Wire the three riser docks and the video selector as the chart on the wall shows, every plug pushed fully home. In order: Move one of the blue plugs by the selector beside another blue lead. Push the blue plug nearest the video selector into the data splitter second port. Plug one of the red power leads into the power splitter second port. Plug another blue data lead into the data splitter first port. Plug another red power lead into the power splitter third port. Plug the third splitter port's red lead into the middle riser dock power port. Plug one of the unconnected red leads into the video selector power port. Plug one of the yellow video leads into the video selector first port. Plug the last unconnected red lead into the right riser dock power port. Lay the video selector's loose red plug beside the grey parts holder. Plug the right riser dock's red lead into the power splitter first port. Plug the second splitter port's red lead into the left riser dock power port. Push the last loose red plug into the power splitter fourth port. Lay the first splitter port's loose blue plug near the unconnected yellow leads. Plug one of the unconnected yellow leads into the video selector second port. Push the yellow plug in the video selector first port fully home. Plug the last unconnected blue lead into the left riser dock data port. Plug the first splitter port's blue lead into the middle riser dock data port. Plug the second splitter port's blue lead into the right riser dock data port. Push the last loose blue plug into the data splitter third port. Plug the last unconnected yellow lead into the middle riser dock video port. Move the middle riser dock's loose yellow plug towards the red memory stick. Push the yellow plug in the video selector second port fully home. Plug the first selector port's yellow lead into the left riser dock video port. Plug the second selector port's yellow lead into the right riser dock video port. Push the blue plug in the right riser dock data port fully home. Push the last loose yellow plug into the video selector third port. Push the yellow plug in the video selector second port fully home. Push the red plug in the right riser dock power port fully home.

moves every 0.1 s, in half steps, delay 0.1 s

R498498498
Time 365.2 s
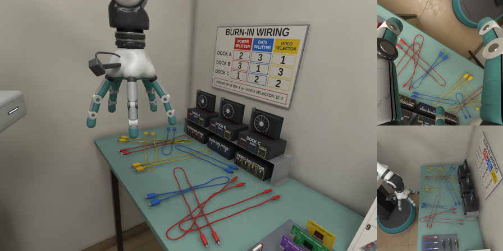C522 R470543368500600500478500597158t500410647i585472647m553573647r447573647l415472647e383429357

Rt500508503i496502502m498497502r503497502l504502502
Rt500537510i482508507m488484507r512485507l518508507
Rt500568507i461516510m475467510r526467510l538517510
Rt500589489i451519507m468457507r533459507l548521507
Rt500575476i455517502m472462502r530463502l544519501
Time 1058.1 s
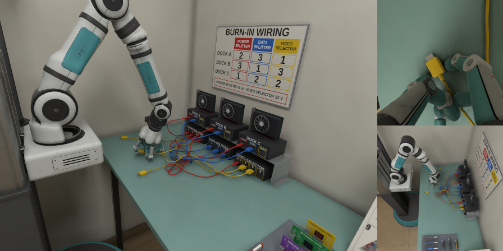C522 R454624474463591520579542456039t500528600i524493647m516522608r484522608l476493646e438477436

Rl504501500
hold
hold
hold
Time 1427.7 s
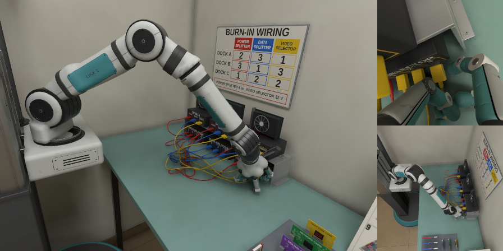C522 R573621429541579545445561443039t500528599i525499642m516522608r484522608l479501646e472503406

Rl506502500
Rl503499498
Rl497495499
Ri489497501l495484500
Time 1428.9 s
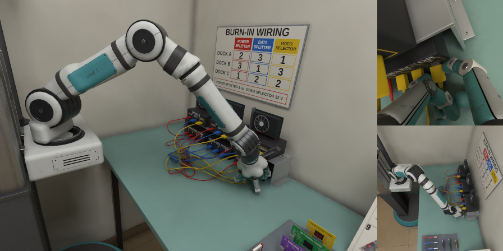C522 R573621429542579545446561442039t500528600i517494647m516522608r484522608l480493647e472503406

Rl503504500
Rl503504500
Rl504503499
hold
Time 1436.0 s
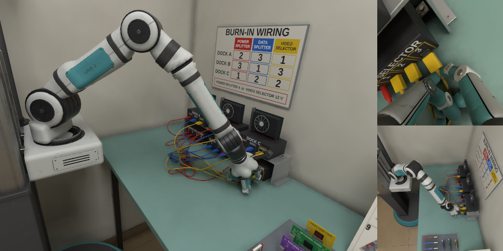C522 R568624427551580531431560459039t500528600i510498647m516522608r484522608l493498647e468497410

hold
R502494500500498500500
R502490500502494502500
R504490500502492502500
R504490500502492500500
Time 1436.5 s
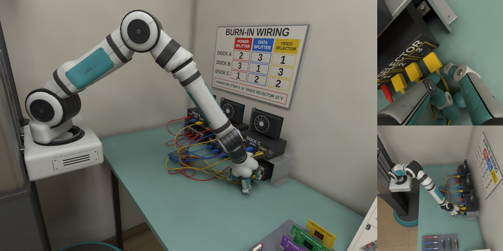C522 R568623427549580533432560457039t500528599i510498647m516522608r484522608l493498647e469497409

R506492502502492500500
R506492502502494500500i491500495l502499497
R508494503i486500492l500498498
R508494505i482499489l500496498
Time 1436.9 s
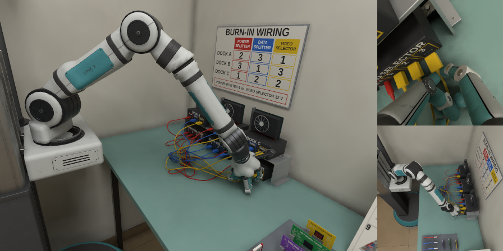C522 R569622427547580536434560455039t500528600i509500646m516522608r484522608l491500647e469498408

Ri480497487l506494496
Ri479495487l514492493
Ri480493487l520492490
hold
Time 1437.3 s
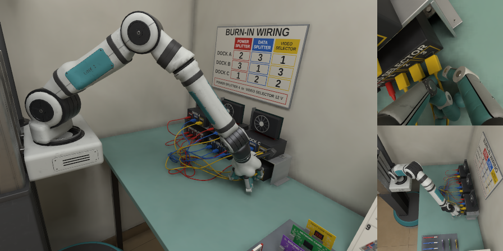C522 R569622427547580537434560455039t500528599i504500644m516522608r484522608l487499646e469498408

Ri500499500l510499498
R502498502i500500501l512498498
R502500500l512496498
R502502496i494497498l516493495
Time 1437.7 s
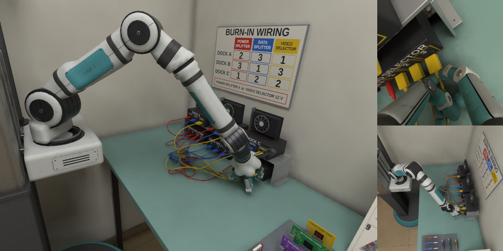C522 R569622427547580537434560454039t500528599i508500646m516522608r484522608l490500647e469498408

R504502496i490495496l521493490
R504500498i486494493l521492488
R504498500
hold
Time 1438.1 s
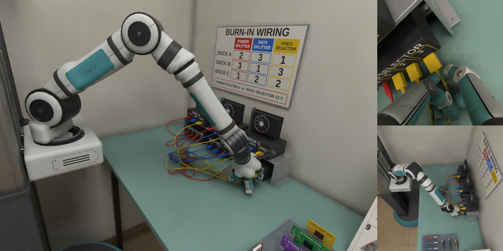C522 R569623426547580537434560454039t500528600i509499647m516522608r484522608l492499648e470499408

hold
R506496504
R506494506
R509492507
R509492507i493501496
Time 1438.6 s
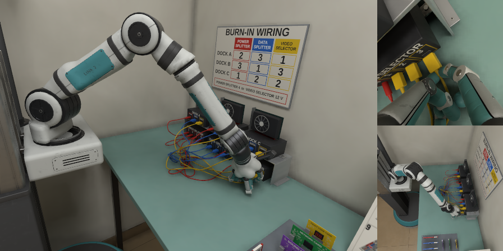C522 R569623427547580537434559454039t500528599i508498646m516522608r484522608l491498648e470499408

R511494507i490501493
R513494507i486500491l518494490
Ri482498489
Ri479494488
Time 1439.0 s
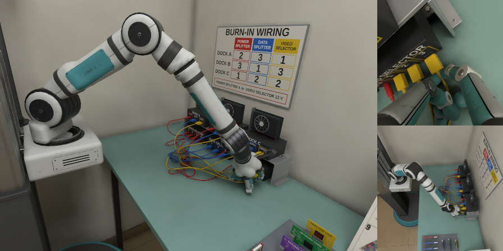C522 R570622427547580537434559454039t500528600i509502645m516522608r484522608l492502647e470499408

Ri479492489
hold
hold
R511496507
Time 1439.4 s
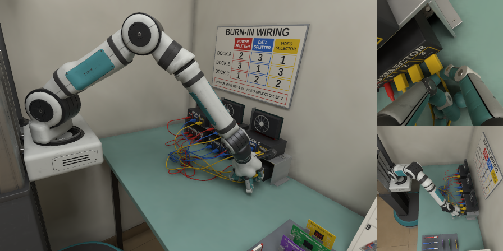C522 R570622427547580537434559454039t500528599i508501645m516522608r484522608l491501647e470499408

R513496509
R513494509
R515494509
R515496509
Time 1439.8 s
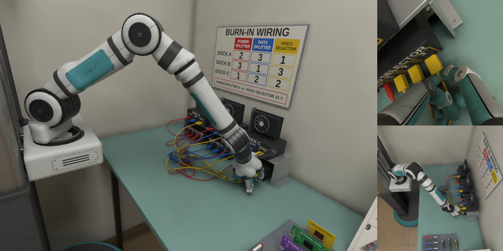C522 R570622428547580537434559454039t500528600i508500645m516522608r484522608l491500647e470499408

R513494509
R513494509
hold
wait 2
R513498509
